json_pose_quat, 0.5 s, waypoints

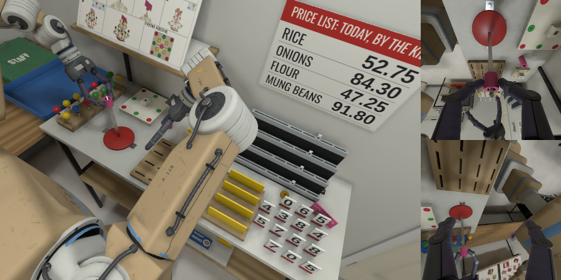R 392 -70 1062, -43 42 -80, -90 -31 31, 126, tips 0 -74 146, 0 74 147. L 416 161 1056, 5 -58 -81, 100 8 0, 22, tips 0 20 146, 0 -19 147. Base. Camera 36 -380 1617, 59 23 -77, 48 -87 12
{"right": {"position": [0.392, -0.070, 1.062], "rotation": [0.035, -0.748, 0.585, 0.313], "gripper": 0.126, "thumb": [0.000, -0.074, 0.146], "index": [0.000, 0.074, 0.147]}, "left": {"position": [0.416, 0.161, 1.056], "rotation": [0.227, 0.647, 0.698, -0.208], "gripper": 0.022, "thumb": [0.000, 0.020, 0.146], "index": [0.000, -0.019, 0.147]}, "base": [0.000, 0.000, 0.000]}

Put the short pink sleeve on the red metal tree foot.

{"left": {"position": [0.417, 0.160, 0.947], "rotation": [0.227, 0.647, 0.697, -0.209], "gripper": 0.007, "thumb": [0.000, 0.011, 0.143], "index": [0.000, -0.007, 0.142]}}
